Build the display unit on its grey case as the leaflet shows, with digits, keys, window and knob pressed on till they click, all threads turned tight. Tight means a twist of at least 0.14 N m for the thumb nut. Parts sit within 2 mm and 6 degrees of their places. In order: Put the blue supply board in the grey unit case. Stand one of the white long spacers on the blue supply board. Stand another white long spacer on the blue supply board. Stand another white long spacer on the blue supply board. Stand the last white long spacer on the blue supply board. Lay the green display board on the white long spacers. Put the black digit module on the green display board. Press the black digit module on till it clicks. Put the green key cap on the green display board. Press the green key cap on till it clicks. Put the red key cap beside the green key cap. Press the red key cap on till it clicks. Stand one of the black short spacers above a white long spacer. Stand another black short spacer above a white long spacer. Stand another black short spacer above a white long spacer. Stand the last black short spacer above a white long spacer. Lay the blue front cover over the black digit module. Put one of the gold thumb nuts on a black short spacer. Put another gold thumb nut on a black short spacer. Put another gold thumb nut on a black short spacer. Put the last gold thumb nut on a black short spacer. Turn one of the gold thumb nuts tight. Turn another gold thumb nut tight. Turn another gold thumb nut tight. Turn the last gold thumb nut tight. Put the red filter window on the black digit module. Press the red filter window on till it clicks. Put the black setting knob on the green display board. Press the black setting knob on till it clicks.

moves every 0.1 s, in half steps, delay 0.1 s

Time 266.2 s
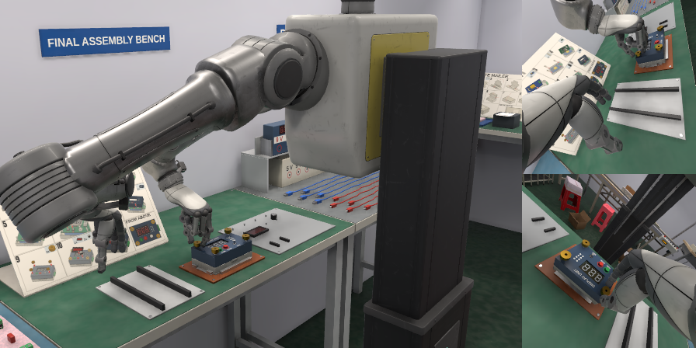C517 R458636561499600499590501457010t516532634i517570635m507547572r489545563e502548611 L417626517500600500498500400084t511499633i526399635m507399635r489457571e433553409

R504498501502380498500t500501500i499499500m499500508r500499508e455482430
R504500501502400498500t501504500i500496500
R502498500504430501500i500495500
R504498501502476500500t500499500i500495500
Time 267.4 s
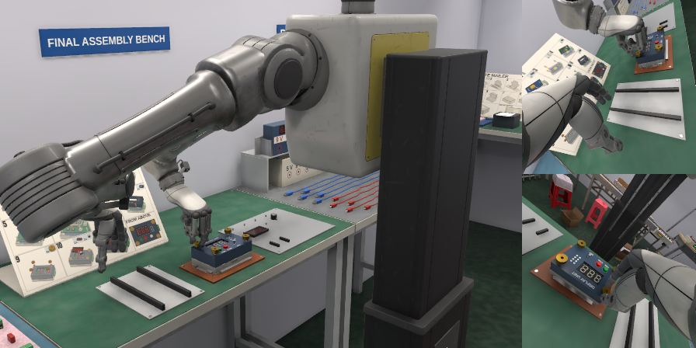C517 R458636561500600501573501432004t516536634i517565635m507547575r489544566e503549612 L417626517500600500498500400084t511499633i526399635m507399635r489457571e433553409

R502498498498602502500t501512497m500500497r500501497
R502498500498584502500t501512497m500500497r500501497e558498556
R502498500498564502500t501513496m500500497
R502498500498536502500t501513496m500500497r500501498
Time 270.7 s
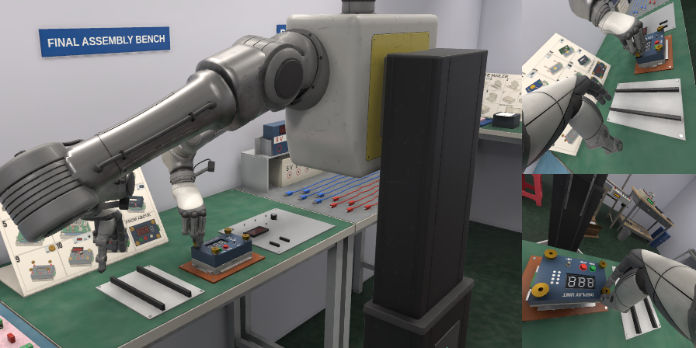C517 R458636561501600501526501403004t516535634i518565635m507547571r489544563e513549624 L417626517500600500498500400084t511499633i526399635m507399635r489457571e433553409

R504498501498522502500t500503499i500498499m500500501r500500501
R502498500500484502500t500499500i500501500m500500502e487498490
R502496498500442502500
R502496498500414500500i500501500
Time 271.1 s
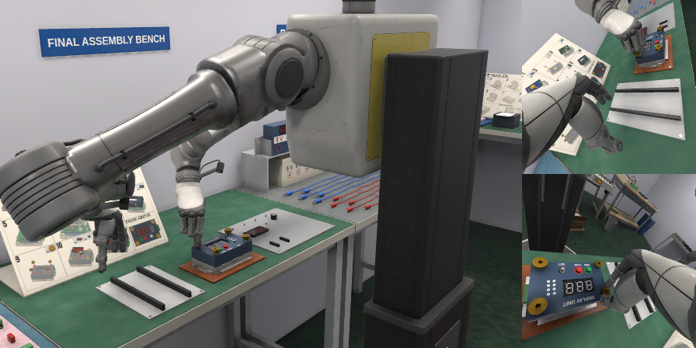C517 R458636562500600500519501402007t516534634i517567635m507547572r489545563e518549628 L417626517500600500498500400084t511499633i526399635m507399635r489457571e433553409

R502496498500396500500t500499500e426500423
R502496500500386500500t500498500i500501500
R504498501502378500500e426488409
R506498499502376498500t500499500
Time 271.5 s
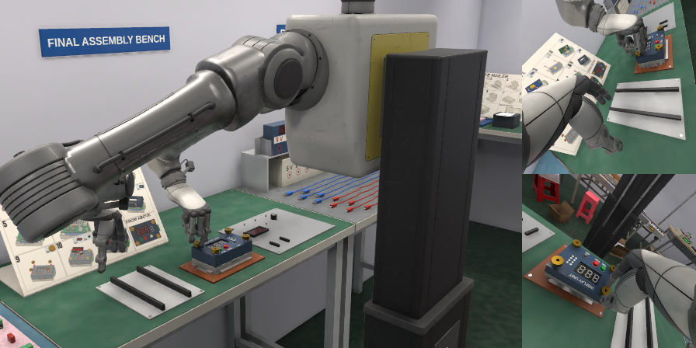C517 R458636561499600499580500440009t516532634i517568636m507547572r489545563e505549615 L417626517500600500498500400084t511499633i526399635m507399635r489457571e433553409

R504498501504376499500t500501500i500501500m500500501r500499501e445484418
R504500501502382498500i499498500m499500508r500499508
R504500501502404500500t501504501i500495500r500499508
R504498501502434500500e481486470
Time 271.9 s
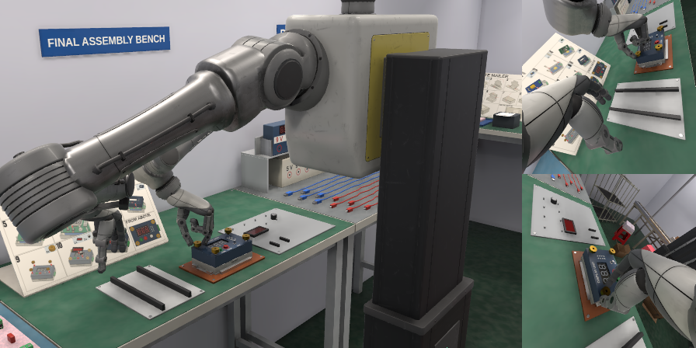C517 R458636561500600499598500520008t516533634i517568636m507547577r489543568e495546601 L417626516500600500498500400084t511499633i526399635m507399635r489457571e433553409

R504498501502482500500t501504500i500499499
R502498502502526500500t500504498i500495498
R502500500502572500500t501510497i501489497m500500497r500501497
R502498500500602500500t501514495i502485495r500500497e523518534
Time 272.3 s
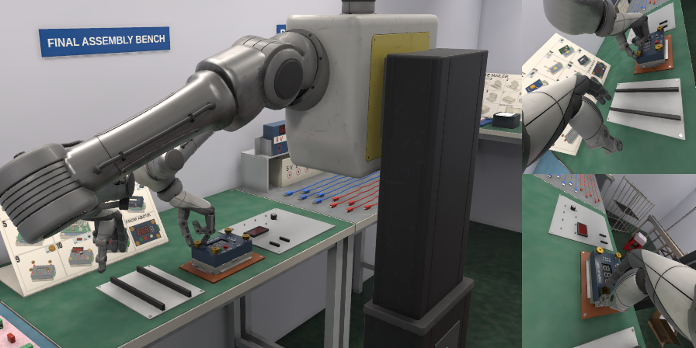C517 R458636561500600500597500524006t516534634i517566635m506547580r489543571e493545598 L417626517500600500498500400084t511499633i526399635m507399635r489457571e433553409

R502498500500614500500t501513496m500500497r500500497
R502496500498618502500t501514496m500500497r500500497
R502496500498618502500t501514496i502486496m500500497r500500497e558514579
R502496500498616502500t501514496m500500497r500500497
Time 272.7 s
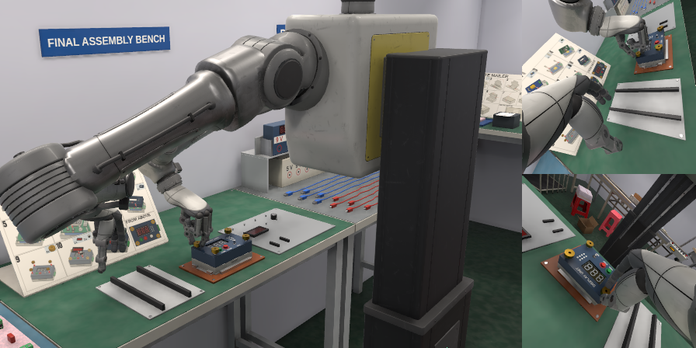C517 R458636561500600501584501446005t516535634i517565635m506548576r489544567e500549609 L417626517500600500498500400084t511499633i526399635m507399635r489457571e433553409

R502496500498610500500t501514496m500500497r500501497e566504576
R502498500498600502500t501514496m500500497r500501497
R502498500498582502500t501514496m500500497r500501497
R504498501498560502500t501510497i502490497r500500499
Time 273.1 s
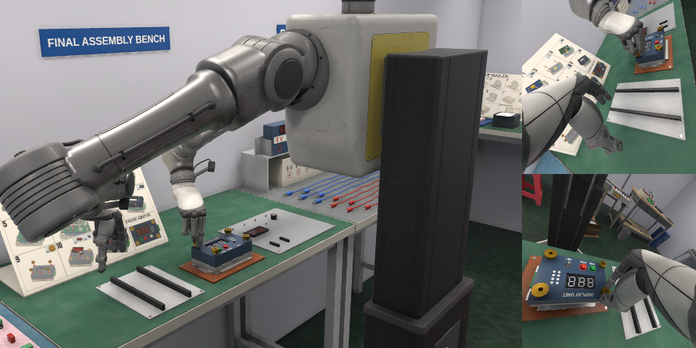C517 R458636561501600501520501402005t516535634i517564636m507548572r489545562e516549627 L417626517500600500498500400084t511499633i526399635m507399635r489457571e433553409

R504498501498522502500t500503499i500497499m500500501r500500501
R502498500500482502500t500499500i500501500m500500502
R502496498500442502500e458500463
R502496498500414500500i500501500
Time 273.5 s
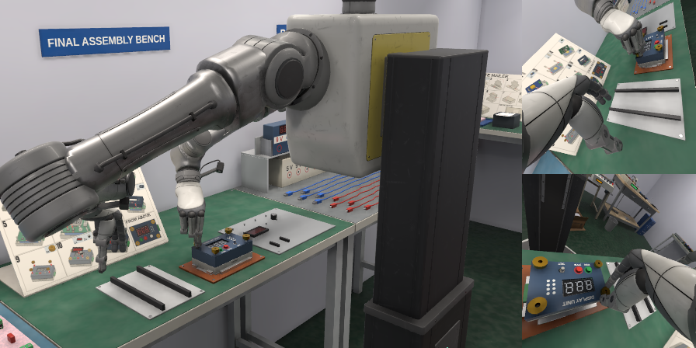C517 R458636561500600500526500404008t516533634i517567636m507548573r489545563e516550626 L417626517500600500498500400084t511499633i526399635m507399635r489457571e433553409

R502496498500396500500t500499500
R502498500500386500500t499497500i499502500e423494412
R504498501502380500500i499504500
R504496501502378498500i500504499e434484410
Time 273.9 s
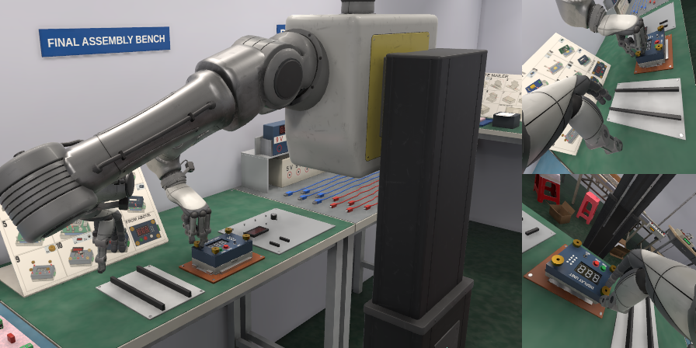C517 R458636561499600499581500441011t515531634i516568636m507548573r489545563e505549615 L416626517500600500498500400084t511499633i526399635m507399635r489457571e433553409

R504498501504376499500t500500499i500503499m500500501r500499502
R504500501504382501500t500503500i500495500m500499507r500499508e456480434
R504500499502404500500t501505500i500496500
R502498500502434500500i500495500
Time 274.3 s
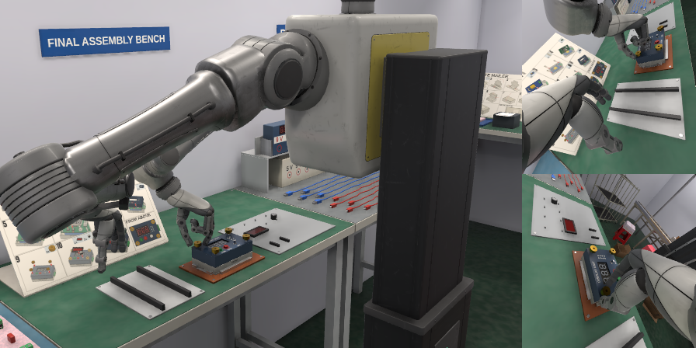C517 R458636562500600499598501520010t515532634i516569636m507547577r489543568e495546601 L417626516500600500498500400084t511499633i526399635m507399635r489457571e433553409

R502498500502480500500t501504500i500499500
R504498501502526500500t500502499i501496499
R504498501500572500500t500506498i501491497m500500498r500500498
R502498502500602500500t500507498i501490497m500500496r500500497e524518536
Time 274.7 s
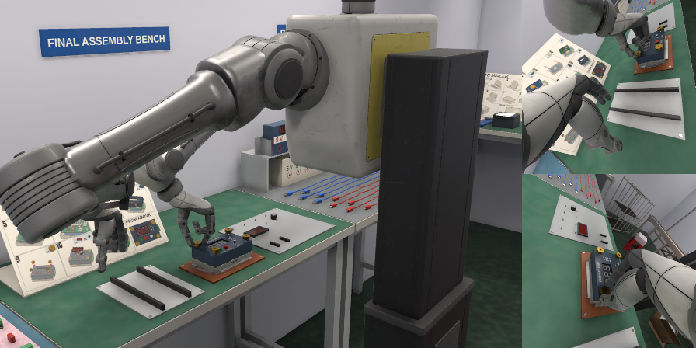C517 R458636561500600500597500524007t516534634i517567636m507547580r489544571e493545598 L417626517500600500498500400084t511499633i526399635m507399635r489457571e433553409

R502498502500616500500t500508498r500500497
R502496500500618500500t500509497i501491497m500500497r500500497e548512567
R502498500498618502500t501510497i502489497m500500497r500500497
R502498500498616502500t501512496i502488496m500500497r500500497e566510580
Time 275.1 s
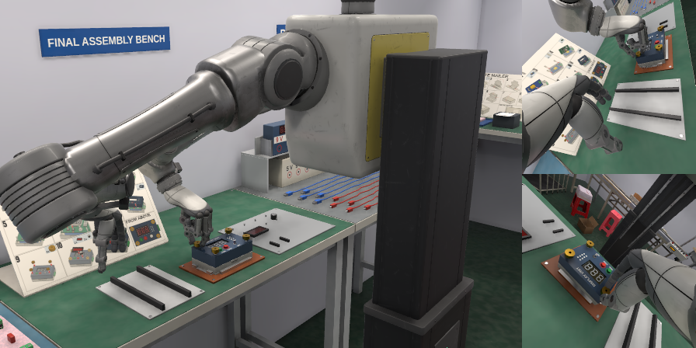C517 R458636561500600501584501446005t516535634i517566635m507547576r489544567e500549609 L417626517500600500498500400084t511499633i526399635m507399635r489457571e433553409

R502496500498610502500t501512496i502487496m500500497r500501497
R502496500498600502500t501512496m500500497r500501497
R502498500498582502500t501512497m500500497r500501497e558498556
R502498500496562501500t501512497m500500497
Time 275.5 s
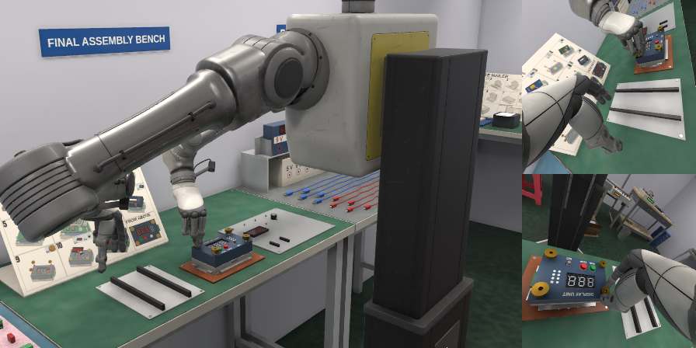C517 R458637561501600501526501403005t516535634i517565635m507548572r489545563e514550624 L417626517500600500498500400084t511499633i526399635m507399635r489457571e433553409

R502498500498534502500t501513496i502488496m500500497r500501498
Rt501513496m500501498
R502498498t500509498i501492498m500501498r500501499
Rt500505499i500496499m500501500
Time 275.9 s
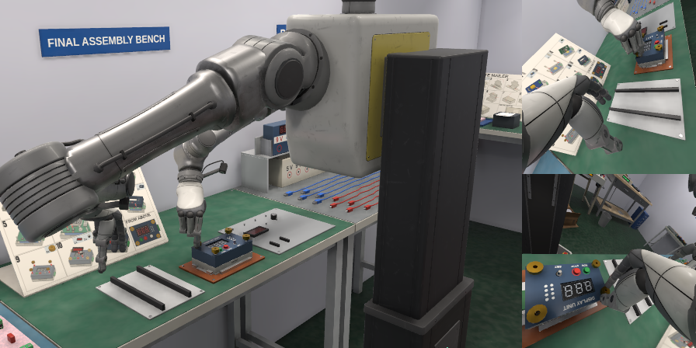C517 R458637561500600500505500400005t516535634i517565635m507548568r489546560e519549630 L417626517500600500498500400084t511499633i526399635m507399635r489457571e433553409

R504498499500498500500t500503499i500497499
R504498499500488500500t500502499i500499499m500500501
R502496498500472500500t500501500i501500500
R502496500500442500500t500500499
R502496500500414500500t500500499i500501500e441500442
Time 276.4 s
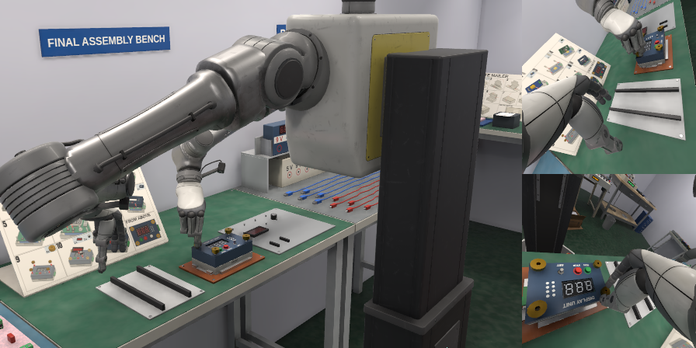C517 R458636561500600500514500401007t516534634i517566635m507549569r489546560e518550628 L417626517500600500498500400084t511499633i526399635m507399635r489457571e433553409

R502498498500396500500t500499500
R502498500502386500500t500498500i500501499e421492412
R504498501502380500500
R504496501502378498500t500499500i500501500e434484410
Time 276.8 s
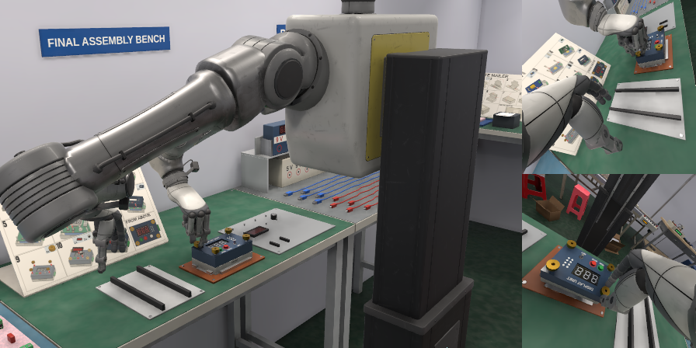C517 R458636561499600499580500441010t516532634i517568635m507549569r489546560e502549611 L416626517500600500498500400084t511499633i526399635m507399635r489457571e433553409

R504498501502376498500
R504500501504382501500t500500501i499501501m499498511r500497511e456480434
R504500501502404500500t500503501i499497501
R504498503502434500500t501504500i500496500
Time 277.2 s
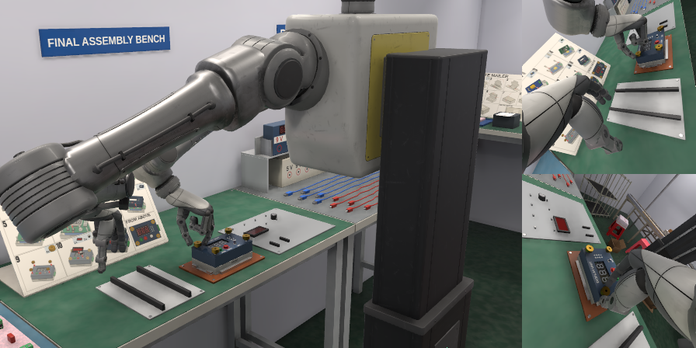C517 R458636561500600499599500511011t515532634i517569635m507547572r489545563e495546601 L417626517500600500498500400084t511499633i526399635m507399635r489457571e433553409

R504498503502482500500t501505500i501494500m500501503
R502498502502528500500t501504499i501494498
R502498500502572500500t501508498i501491497m500500498r500500498
R502498500500602500500t501513496i502486495m500500496r500500497e523518534
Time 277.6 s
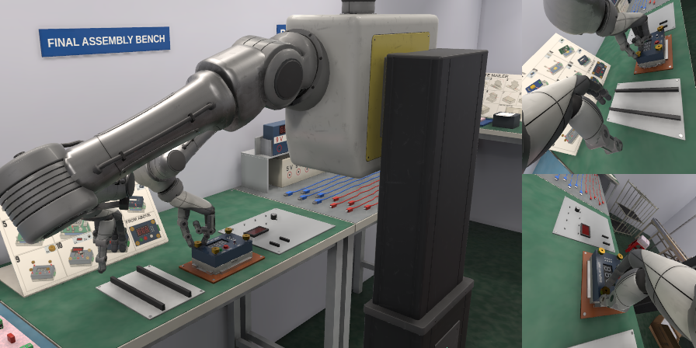C517 R458636561500600500596500529007t516534635i517567636m507547580r489543571e493545599 L417626517500600500498500400084t511499633i526399635m507399635r489457571e433553409

R502498500500616500500t501514495i502486495r500500497
R502498500500618500500t501514495i502486495m500500497r500500497e548512567
R502498500498616502500t501514496m500500497r500500497
R502496500498616502500t501514496m500500497r500500497e567510582
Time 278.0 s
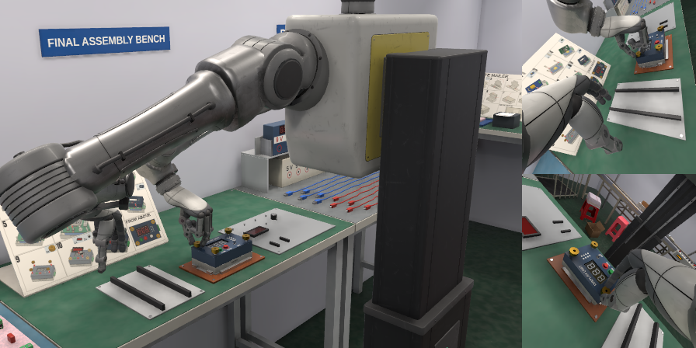C517 R458637561500600501584501446004t516536634i517565635m507547576r489543567e503549613 L417626517500600500498500400084t511499633i526399635m507399635r489457571e433553409

R502496500498610502500t501514496m500500497r500501497
R502498500498600502500t501514496m500500497r500501497
R502498500498582502500t501514496m500500497r500501497e556500554
R502496500498558502500t501510497i501490497
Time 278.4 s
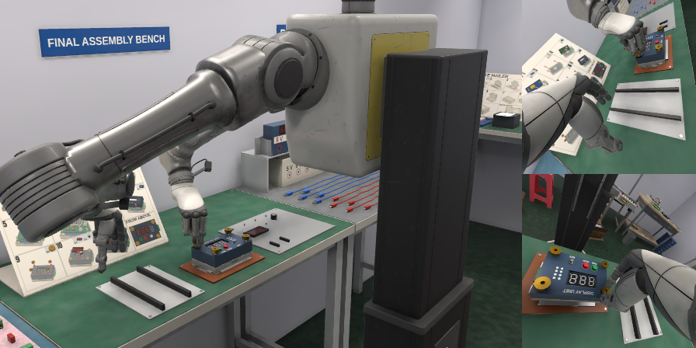C517 R458637561500600501533501406005t516535634i517565635m507548572r489544563e514550624 L417626517500600500498500400084t511499633i526399635m507399635r489457571e433553409

R502496500498522502500t500503499i500497499m500500501r500500501
R504498499498484502500t500499500i500501500m500500502
R502498498500444502500
R502496498500414500500t500499500e439498441
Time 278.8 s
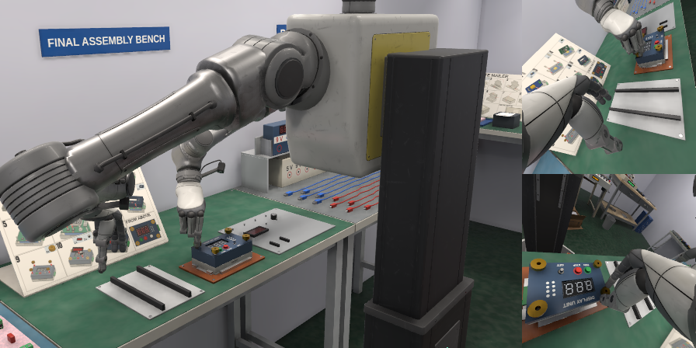C517 R458637561500600500519500402007t516534634i517567635m507548572r489545563e516550626 L417626517500600500498500400084t511499633i526399635m507399635r489457571e433553409

R502496498500394500500i500500499
R504496501502384498500t500498500i500502500
R504498501502380498500i500502500e428486409
R504498501502378500500
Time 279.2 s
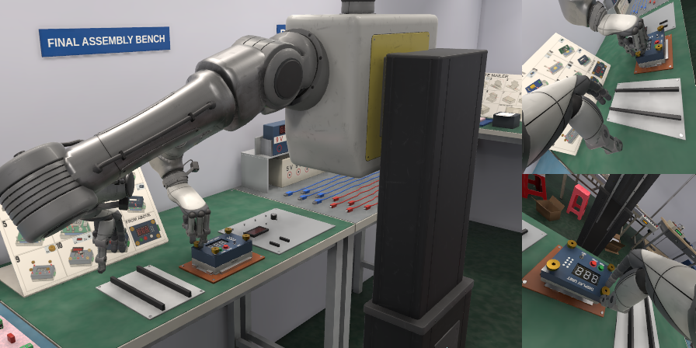C517 R458636561500600500581500441009t516532634i517568635m507548573r489545563e502549611 L416626517500600500498500400084t511499633i526399635m507399635r489457571e433553409

R504498501502376500500m500500502r500499504
R504500501502380498500t500502500i499498500m500499508r500499508e457480432
R504500501504404499500t501505500i500496500
R502498500504436501500i500495500
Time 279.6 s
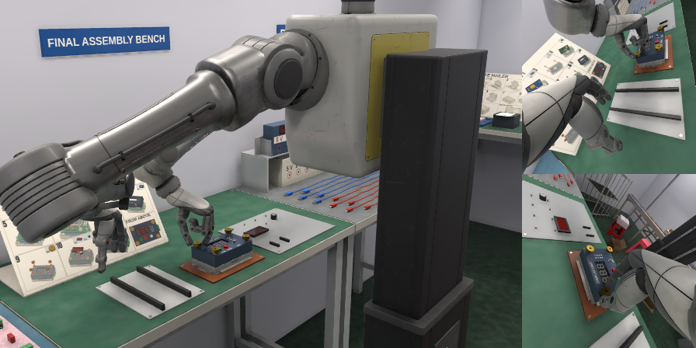C517 R458637561500600499599500512010t515532634i517569635m507547576r489543568e495546601 L417626517500600500498500400084t511499633i526399635m507399635r489457571e433553409

R502498500502482500500t500501500i500499500
R504498501500526500500t500505498i501494498m500500499r500500499
R504498501500572500500t501511497i502488496m500500496r500500497
R502498500500602500500t501514495i502486495e526518537
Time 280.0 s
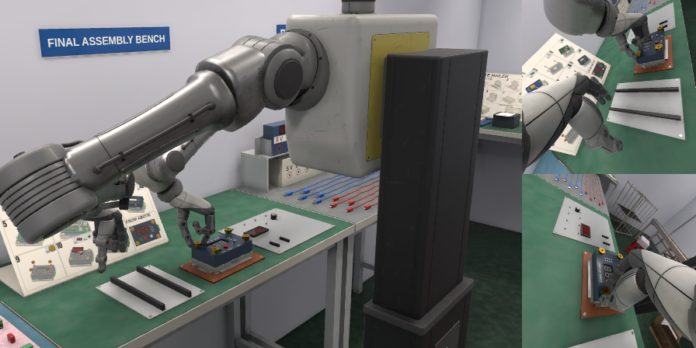C517 R458637561500600500596500529007t516534634i517567636m507547580r489544571e493545598 L417626517500600500498500400084t511499633i526399635m507399635r489457571e433553409

R502498500500616500500t501513496i502488496m500500496r500500497
R502496500500618500500t501514496i502488496m500500497r500500497e546514566
R502496500500618502500t501513496i502487496m500500497r500500497
R502496500498614502500t501513496m500500497r500500497e566510580
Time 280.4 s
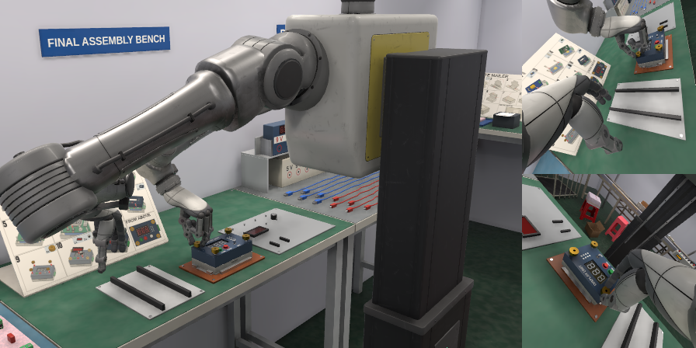C517 R458637561500600501589500455004t516535634i517565635m507547575r489544567e500549609 L417626517500600500498500400084t511499633i526399635m507399635r489457571e433553409

R504496501498610502500t501513496m500500497r500501497
R502498500498600502500t501513496m500500497r500501497
R502498500498582502500t501513496m500500497r500501497e554500554
R502496500498558502500t500509497i501491497r500500499
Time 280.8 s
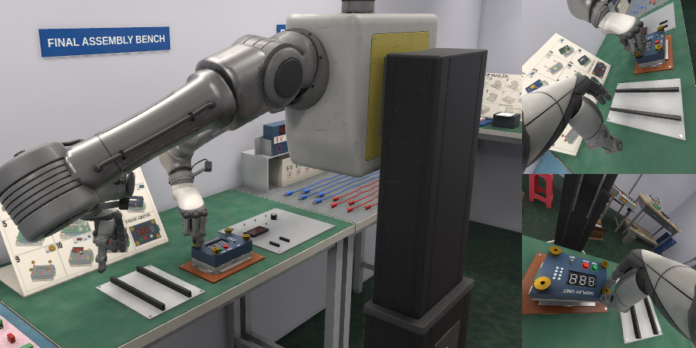C517 R458637561500600501533501406004t516535634i517565635m507547572r489544563e514550624 L417626517500600500498500400084t511499633i526399635m507399635r489457571e433553409

R502496498498522502500t500503499i500497499m500500501r500500501
R504496499498484502500t500499500i500501500m500500502
R502498498500444502500
R502498500500414500500i500501500e441498442
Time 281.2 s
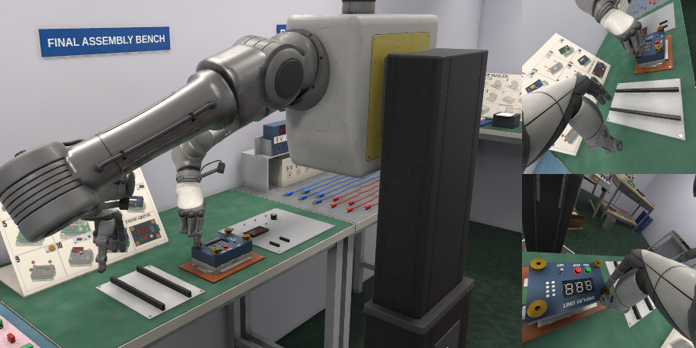C517 R458636561500600500515500401006t516534634i517566635m507547571r489545563e518550628 L417626517500600500498500400084t511499633i526399635m507399635r489457571e433553409

R502496498500394500500t500499500
R502496498502386498500t500498500i500501500
R504498499502380498500e426490407
R504498501502378500500i500502500m500500502r500499503
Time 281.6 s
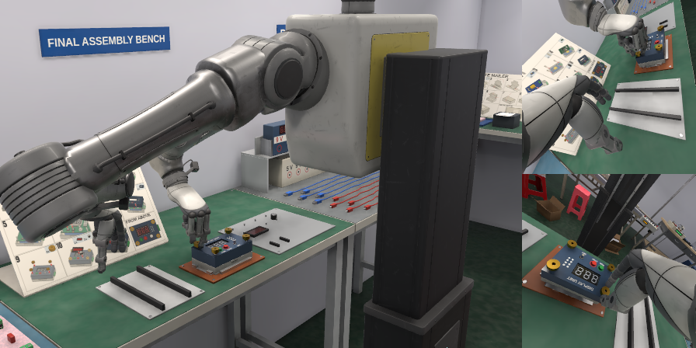C517 R458636561499600500574500433008t516533634i517568635m507547572r489545563e505550615 L416626517500600500498500400084t511499633i526399635m507399635r489457571e433553409

R504498503502376500500t500499500m500499504r500499505e446482422
R504500501502382500500t500502500i500498500m499500508r500499508
R504498501504404499500t501504500i500495500
R504498501504434501500
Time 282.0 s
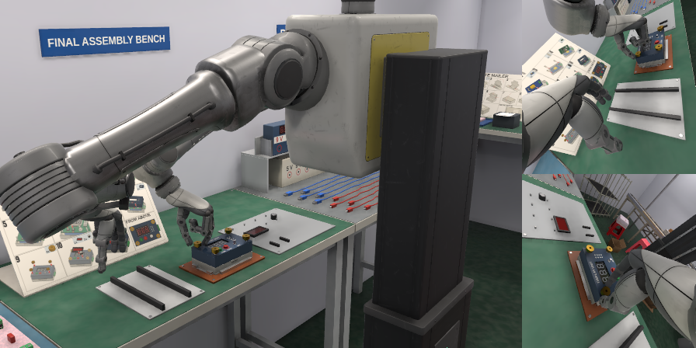C517 R458637561500600499599500511010t515532634i517569635m507546576r489543568e495547601 L417626517500600500498500400084t511499633i526399635m507399635r489457571e433553409

R504498503502482500500t501504501i500499500e490492486
R502500502502526500500t500503499i500495498r500500499
R502498500502572500500t501509497i502490497m500500497r500500497
R502498500500602500500t501514495i502485495
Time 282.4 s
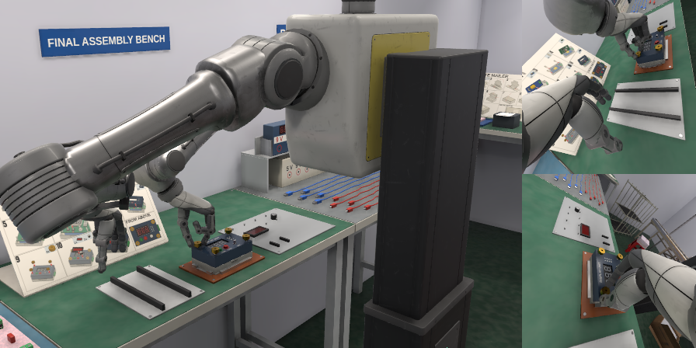C517 R458637561500600501597500524006t516534634i517566635m506547580r489543571e494546599 L417626517500600500498500400084t511499633i526399635m507399635r489457571e433553409

R502498502498616502500t501513496m500500496r500500497e537518557
R502498500498618502500t501513496m500500497r500500497
R502496500500618500500t500513496m500500497r500500497e557512574
R502496500498614500500t500512496m500500497r500500497
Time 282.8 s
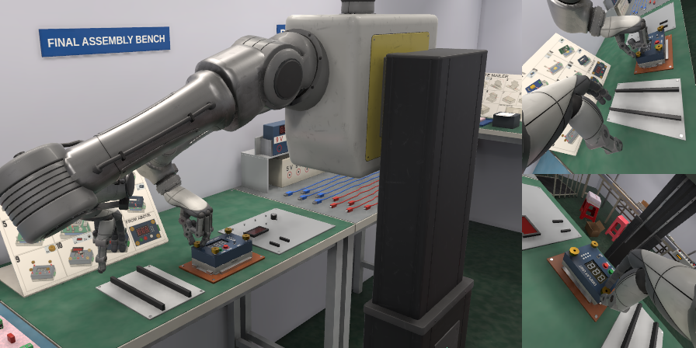C517 R458637561500600501589501455004t516535634i517565635m506547576r489543567e501549609 L417626517500600500498500400084t511499633i526399635m507399635r489457571e433553409

R502498500498610502500t500513496m500500497r500501497e570506579
R502498500498600502500t500513496m500500497r500501497
R502496500498582502500t500513496m500500497r500501497
R502498500498560502500t500513496m500500497
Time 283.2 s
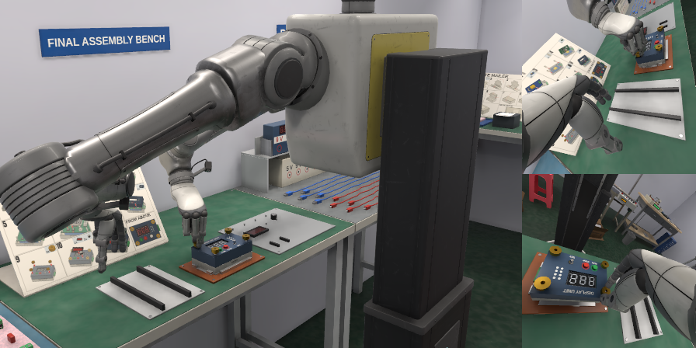C517 R458637561501600501533501406005t516535634i517565635m507548573r489544563e514550624 L417626517500600500498500400084t511499633i526399635m507399635r489457571e433553409

R502498500498534502500t500513496m500500497r500501498
Rt500511496i502488496m500501497
Rt500507498i501492498r500502499
Rt500505499i501495499m500501500r500501500
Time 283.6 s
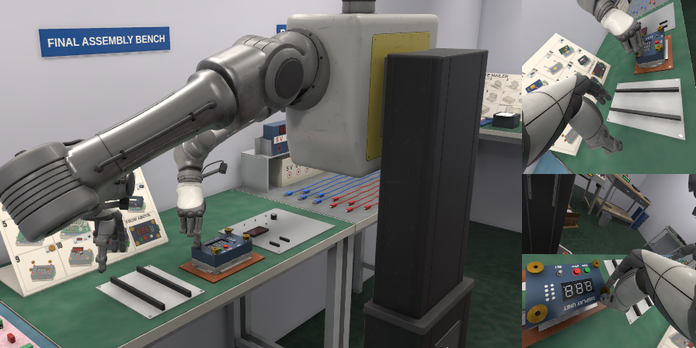C517 R458637561500600500505500400005t516535634i517565635m507548568r489546560e520550629 L417626517500600500498500400084t511499633i526399635m507399635r489457571e433553409

Rt500504499i501496499m500500501
R504498499500488500500t500501500i500499500r500499500
R504498499500470500500t500500499i500500499e475500480
R502496498500442500500
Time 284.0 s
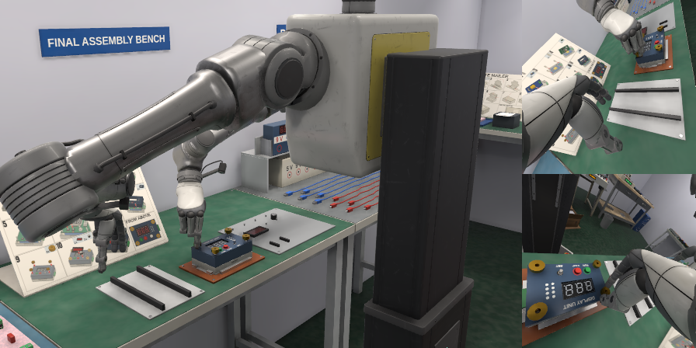C517 R458637561500600500511500401007t516534634i517566636m507549569r489546560e520550629 L417626517500600500498500400084t511499633i526399635m507399635r489457571e433553409

R502496500500416500500t500500499i500500499m500500499
R502496498500396500500t500499500i500501500e426494423
R504498501502386500500t500498500i500501500
R504498501502380500500
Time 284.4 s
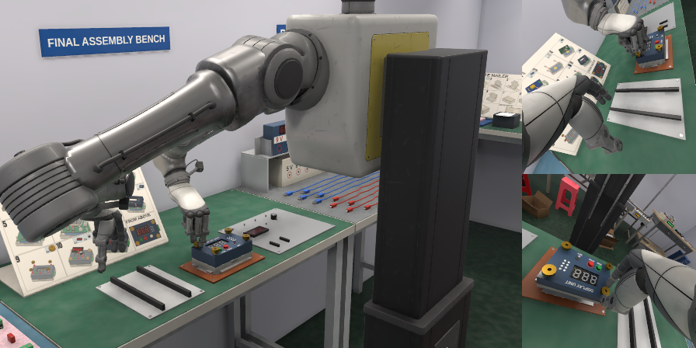C517 R458636561500600499566500425009t516533633i517568635m507549568r489546560e509550619 L417626517500600500498500400084t511499633i526399635m507399635r489457571e433553409

R504498501502378500500t500499500i500502500m500500502r500499502e434486412
R504498501502376500500i499502500m500499505r500499504
R502498500504382501500t500500501i499500500m500499512r500498511
R504500501504404499500t500502501i500497500m500499510r500499509e471484453
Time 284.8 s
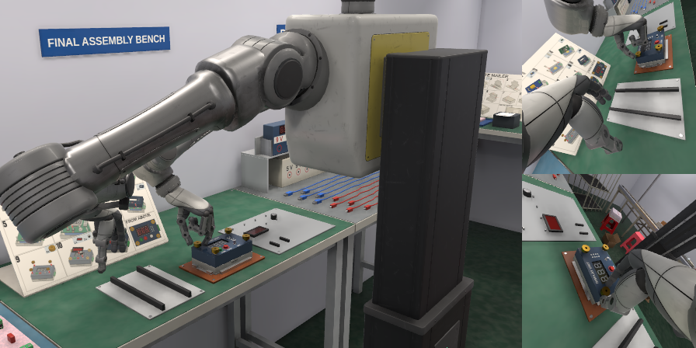C517 R458636561500600499600501502011t515531633i517570635m507548572r489544564e497547603 L417626517500600500498500400084t511499633i526399635m507399635r489457571e433553409

R504500501504436499500t500503501
R504498501502482500500t501504500i501496500
R502498500502526500500t500502500i500496500
R502498502500572500500i499500500
